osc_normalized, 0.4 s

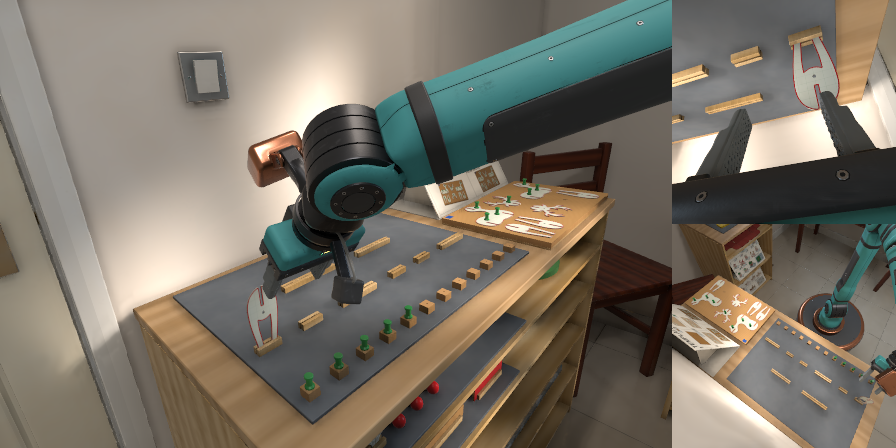R 490 416 127, 62 8 -78, -14 99 -2, 63. Base. Camera 47 574 377, 83 -43 -35, -48 -88 -6

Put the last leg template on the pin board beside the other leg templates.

[0.076, 0.095, -0.102, 0.008, -0.014, 0.058, -0.15, 0.000, 0.000, 0.000]
